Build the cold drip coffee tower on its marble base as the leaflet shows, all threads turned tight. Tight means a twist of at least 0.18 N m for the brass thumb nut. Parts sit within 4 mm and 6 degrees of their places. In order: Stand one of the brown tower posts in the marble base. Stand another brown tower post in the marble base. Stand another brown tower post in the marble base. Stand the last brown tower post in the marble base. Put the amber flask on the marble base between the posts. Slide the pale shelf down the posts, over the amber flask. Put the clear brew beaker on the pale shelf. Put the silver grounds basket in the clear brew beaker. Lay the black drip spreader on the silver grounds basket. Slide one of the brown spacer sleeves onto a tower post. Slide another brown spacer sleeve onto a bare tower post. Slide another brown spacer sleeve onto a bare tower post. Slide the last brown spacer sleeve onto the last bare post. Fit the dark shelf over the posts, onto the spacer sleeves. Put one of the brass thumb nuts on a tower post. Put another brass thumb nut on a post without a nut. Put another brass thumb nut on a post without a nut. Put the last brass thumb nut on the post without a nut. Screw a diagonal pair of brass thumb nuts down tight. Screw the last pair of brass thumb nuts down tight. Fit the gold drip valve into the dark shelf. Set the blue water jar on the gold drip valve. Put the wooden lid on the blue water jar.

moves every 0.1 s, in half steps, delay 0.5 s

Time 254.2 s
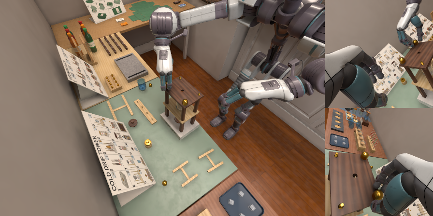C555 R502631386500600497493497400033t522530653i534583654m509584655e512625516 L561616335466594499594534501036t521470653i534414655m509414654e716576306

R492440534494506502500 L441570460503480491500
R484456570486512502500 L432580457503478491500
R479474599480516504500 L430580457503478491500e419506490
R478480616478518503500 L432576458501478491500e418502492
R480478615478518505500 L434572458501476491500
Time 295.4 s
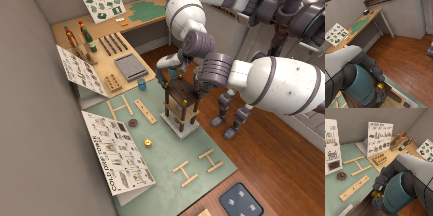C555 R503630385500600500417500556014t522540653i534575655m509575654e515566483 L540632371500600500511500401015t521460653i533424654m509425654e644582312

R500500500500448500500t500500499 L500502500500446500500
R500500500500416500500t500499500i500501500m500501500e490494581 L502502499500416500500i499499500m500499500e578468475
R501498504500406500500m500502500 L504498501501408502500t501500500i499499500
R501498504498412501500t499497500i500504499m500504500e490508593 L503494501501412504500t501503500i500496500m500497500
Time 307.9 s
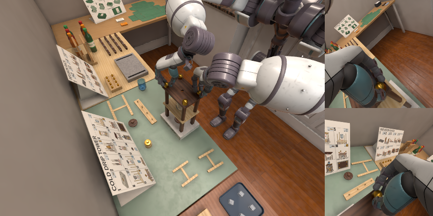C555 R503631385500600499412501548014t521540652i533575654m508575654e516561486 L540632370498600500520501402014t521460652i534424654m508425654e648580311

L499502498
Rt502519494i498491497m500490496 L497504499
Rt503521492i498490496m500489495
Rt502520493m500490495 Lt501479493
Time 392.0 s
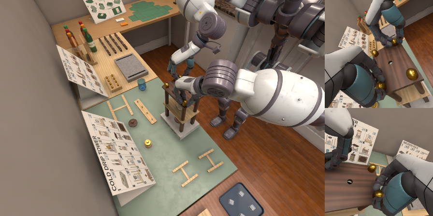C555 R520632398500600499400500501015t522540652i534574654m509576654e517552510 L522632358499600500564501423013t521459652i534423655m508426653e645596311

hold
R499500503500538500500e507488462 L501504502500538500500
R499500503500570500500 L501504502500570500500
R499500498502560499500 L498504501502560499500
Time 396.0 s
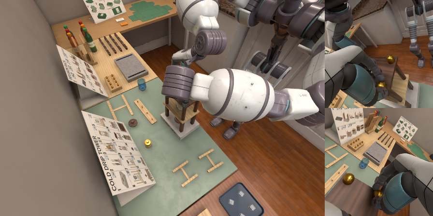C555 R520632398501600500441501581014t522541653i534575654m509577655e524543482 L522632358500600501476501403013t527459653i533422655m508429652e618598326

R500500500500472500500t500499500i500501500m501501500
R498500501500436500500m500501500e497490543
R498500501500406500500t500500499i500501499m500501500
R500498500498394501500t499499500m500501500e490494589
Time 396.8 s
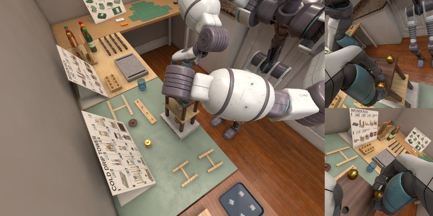C555 R520632398501600501421500561019t522538653i534576655m509579655e524542486 L522632358500600501476501403012t526458653i534422655m508429652e618598326

R501500502496394499500t500499500i500502500
R499498503496400499500t501501500e496544608 Lt495473490
R498500501497406499500
R497498499497416499500
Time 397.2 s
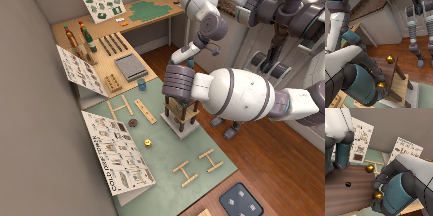C555 R520631398500600502400500492030t521533653i534582654m509585654e521542504 L522632358500600501476501403012t526458653i534422655m508429652e618598326

R499500498497424497500
R500500500497428497500t500501501i500499501m500497500e496536533
R498500501497430497500t500505501i500495501m500494500
R497500499497430499500t500508500i500492500m500491500e483564514 Lt494474490i498516495
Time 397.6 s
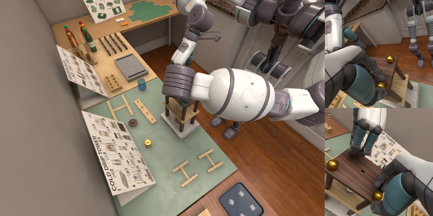C555 R520631398499600502430500429033t521531653i534584654m509585655e519550526 L522632358500600501476501403012t525458653i534422655m508429652e618598326

R497502499497438499500m500495500
R497504499499464498500t500501500i500493500m500494500
R499502498499490498500t500505499i500498499m500499499
R501500497499504498500t501517495i499493498m500494497
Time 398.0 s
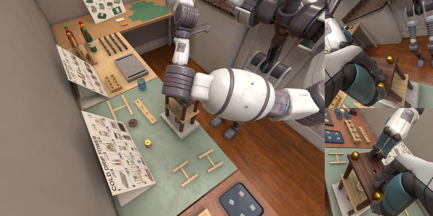C555 R520631398499600501475501403031t522532653i534584655m509583655e518558536 L522632358500600501476501403012t525458653i534422655m508429653e618598326

R502502499499508498500t502529489i498489495m500490494
R500502500500508500500t503533488i498486495m499487494
R499500498500514500500i497485495m499486494
R499500496500534500500 Lt494475490i497514495m501506497
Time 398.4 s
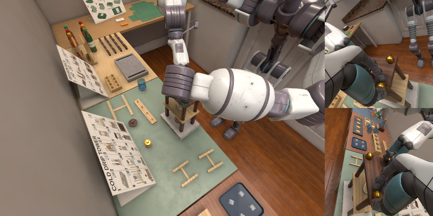C555 R520632398499600500509500400019t522536654i534576655m509575655e516567537 L522632358500600501476501403012t524458653i534422655m508429653e619598326

R501500497500556500500
R501500497498570501500e505480494
R501502497499576503500e492514488
R499500498499568503500e488524481 Lt494473490i498516495m500507497
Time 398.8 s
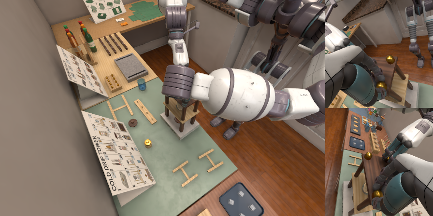C555 R520632398500600500504500400015t522539653i534575654m509575653e516567537 L522632358500600501476501403012t524458653i535423655m508429653e618598326

R497500497499540503500
Rt506530489i498488495m499487494
hold
R500500500 Lt495475490i497514495m501507497
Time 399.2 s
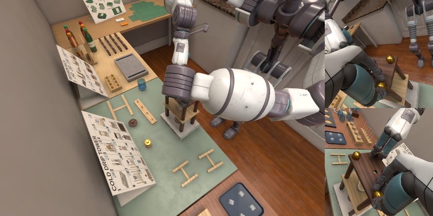C555 R520632398501600500466500406015t521539653i533574654m509574654e517563537 L522632358499600501476501403012t523458653i534422655m508429653e618598326

R500500500500504500500 Lt495476491i497513496m501506497
R499500498500532500500e491518478 Lt495477491
R499500498500568500500t507531488i498487495 Li497513496
R499500498500564500500 Lt496478492m501505498
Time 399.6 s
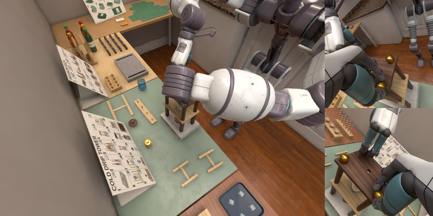C555 R520632398500600500445500417015t519539653i533573654m508575654e515566535 L522632358499600501476501403012t522458653i535423655m508428653e618598326

R499500498501534502500
R497500499
Rt510531488m500485493
hold
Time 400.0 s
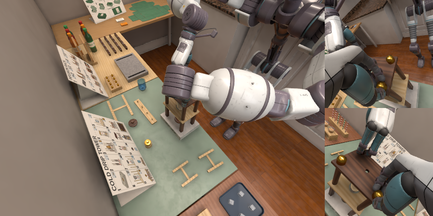C555 R520632398500600500434500425015t519539653i533574654m508575654e515567533 L522632358499600501476500403012t521458653i535423655m508428653e618598326

hold
R499498498500498500500t506519494i498492497m499491496
R499498498500496500500t501503499i500499499m500498499
Rt500499500i500501500m499500500 Lt496479492i498513496
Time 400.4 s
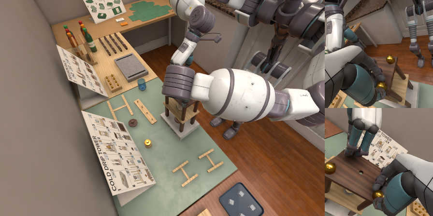C555 R520632398500600500419500441014t518540652i534573654m508575654e514567527 L522632358499600501476501403012t521458653i535423655m508428653e618598326

R498496501t504506499i499500500m501499499
R500496500500504500500t505520495i498494499m500493497
R500498500500506500500t506532490i497488497m500487495 Lt497479492
R499500498500506500500t506534488i497485495m499486494
R499500498500506500500m499486494
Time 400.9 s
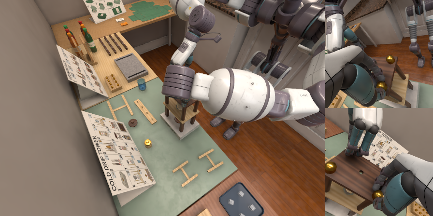C555 R520632398500600500420500439016t518539653i534574654m508575654e514567527 L522632358499600501476501403012t521458653i535423655m508428653e618598326

R499502498500508500500 Lt497477492i497513496
R499502498500510500500t506530489i497486495m499487494
R499504498501508502500t507529490i498487495m500488495
R499504498501512502500t507528490i498488495
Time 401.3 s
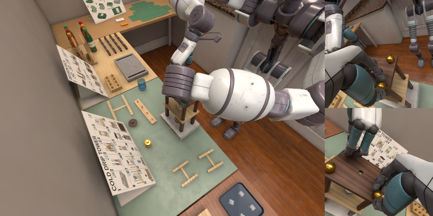C555 R520632398500600500419500441015t519539653i534575654m509575654e514567527 L522632358499600501476501403012t521458653i535423655m508428653e618598326

R497504499500530500500t507527491i498489496m500489495e500486466
R497504499500550500500t507526491i497490496
R499504498500562500500t508526492
R497504499501560502500t510525492i498491497e501480430
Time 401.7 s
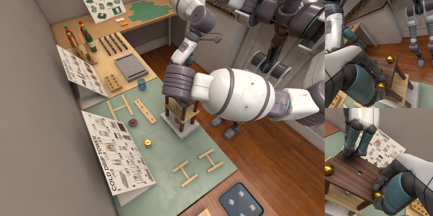C555 R520631398500600500417500445014t517540653i534574654m508575654e514566526 L522632358499600501476501403012t521458653i535423655m508428653e618598326

R498502501503542501500 Lt498478492
Rt513526492m499487495
hold
hold
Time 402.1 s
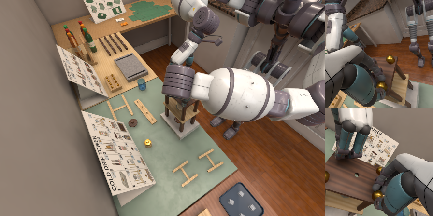C555 R520632398501600500408500461014t515540653i534573654m509576654e514564520 L522632358499600501476500403012t521458653i535423655m508428653e618598326

Rt507513497i499496498m499493497 Lt499489497i498507498m500503499
Rt500499500i500499500m500499500 Lt500499500i500500501m500500501
Ri500501500m500501500 Lt500501500i500499500m500499500
Rt500499500
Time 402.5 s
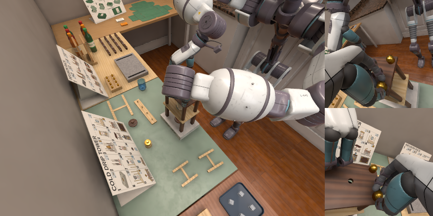C555 R520632398500600500401500489013t513541652i534572654m509577654e514561511 L522632358499600501476501403012t522458653i535423655m508428653e618598326

Ri500501500m500501500 Lt500500499i500499499m500498499
Rt501500500i500501500m500502500 Lt500500499
Rt501496500i500505500m500505500 Lt500504500i500495500m500493501
Rt506491500i500511500m500508500 Lt499509500i499491500m501486502
Rt508490500i499513500m500507500 Lt499511500i499493499m501483502
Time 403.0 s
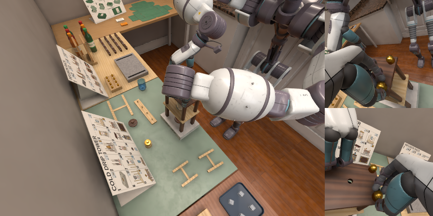C555 R520632398500600500401500489017t512538652i535573654m509578655e514561511 L522632358499600501476501403015t522460653i535421656m508428653e618598326

Rt507495501i499508501m500504500 Lt500508500m501490501
Lt500502501i499500500m500498501
Lm500502500
Ri500499500
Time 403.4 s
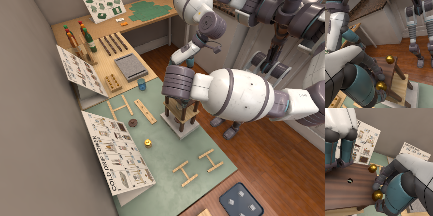C555 R520632398500600500401500489022t513536652i535577654m509581655e514561511 L522633358500600501476501403021t522463653i535418655m508424653e618599326

L500498500
R500486500 L500484500m500501500
R498460501500498500500 L499458498500498500500e498474501
R494446508499492503500 L492450494500490500500t500503500i500497500m500497500e498468501
R486456523495480506500 L481464487500476500500t500507500i500494500m500493500
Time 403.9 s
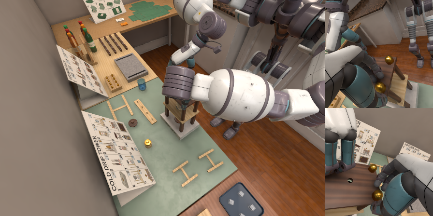C555 R520632398500600500401500489037t521529653i534587655m509586655e514561511 L522633358500600501476501403038t521471654i534413655m509413654e619599326

R479476534494472508500 L471486480500466500500t500510500i500491500m500490500
R470486537492466509500 L463494476500462500500i500492500m500492500
R470492537492464509500 L466500477500464500500
R470494539492464509500e513528601 L473506481500470500500
